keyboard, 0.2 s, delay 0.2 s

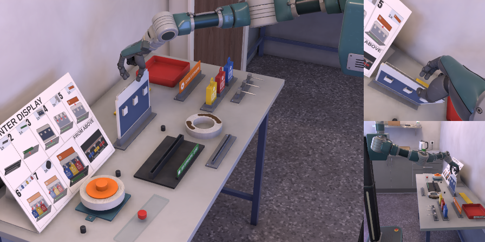R -164 898 1634, -5 100 1, -92 -5 38, 28, tips 15 26 124, 24 68 126, 6 68 125, -10 40 66, -21 39 60. Base. Camera 1893, 0 55 84, 100 0 0

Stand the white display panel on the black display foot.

> f11 w1 x17 thumb 0 2 0 index 0 -4 0 middle 0 -3 0
